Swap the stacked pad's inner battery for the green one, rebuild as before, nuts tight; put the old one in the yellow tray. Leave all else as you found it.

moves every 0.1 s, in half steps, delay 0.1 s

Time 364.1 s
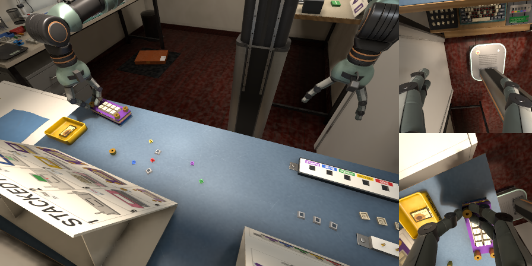C548 R402606382500600500564500577011t500486646i512514647m488514646e440533450 L596602368500600501412499548126t500575645i512426647m488426647e633530436

Rt500512495i500493497
hold
R500498502500524500500t500510496m500493498
R500498502500566500500
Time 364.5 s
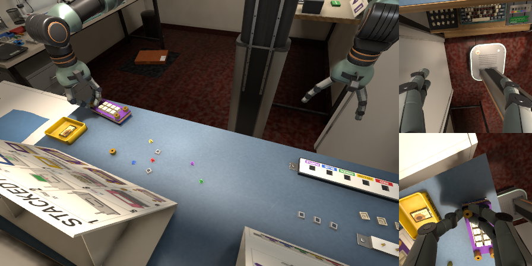C548 R402606382500600500566500575007t500488645i512513646m488512646e440533450 L596602368500600501412499548126t500575645i512426647m488426647e633530436

R501498504500598500500
R501498504500606500500
R501498504500606500500t500510496i500493497m500492497
R503498504500606500500t500511495i500492497m500491497
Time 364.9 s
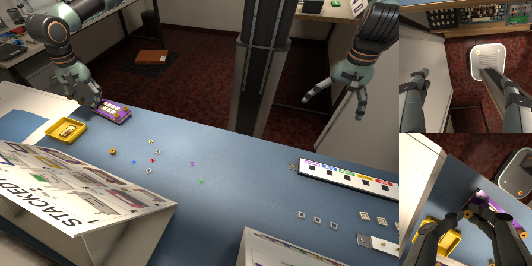C548 R402606382500600500599500514007t500489645i512513646m488512646e440533450 L596602368500600501412499548126t500575645i512426647m488426647e633530436

R503498504500608500500t500509496i500493497m500493497
R503498504500608500500
R505496503500608500500t500510496m500492497
R505496503500608500500t500509496m500493497
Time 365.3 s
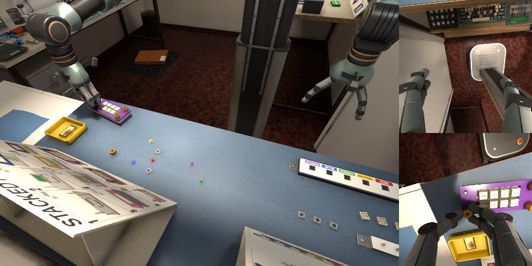C548 R402606383500600500578500438007t500489645i512513646m488512646e440532451 L596602368500600501412499548126t500575645i512426647m488426647e633530436

R504498501500608500500t500510496m500492497
R504498501500608500500t500511495i500492497m500491497
R506496501500610500500t500509496i500494497m500493497
R506498501500608500500i500494498
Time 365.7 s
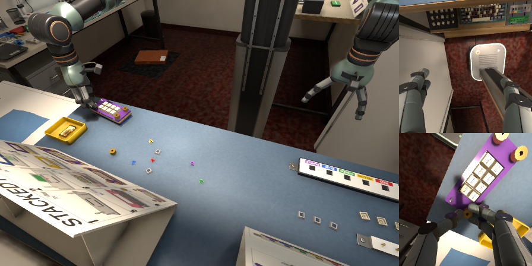C548 R403606383500600500508500400006t500489645i512513646m488512646e440532452 L596602368500600501412499548126t500575645i512426647m488426647e633530436

R504498499500606500500t500510495i500493497m500492497
R504496499500608500500t500509497i500494498m500493498
R504496497500608500500
R504498497500608500500
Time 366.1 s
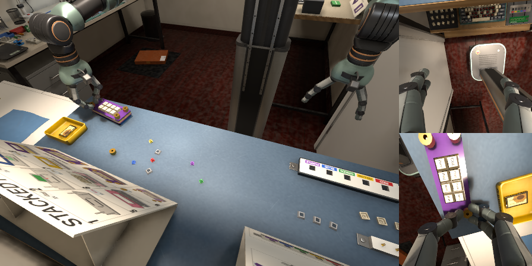C548 R403606383500600500433500426007t500488645i512513646m488512646e440532452 L596602368500600501412499548126t500575645i512426647m488426647e633530436

R504498497500608500500t500509496
R502498498500608500500t500511495i500492497m500492497
R501498496500608500500t500509496i500493497m500493497
R501498496500610500500t500510495i500492497m500492497
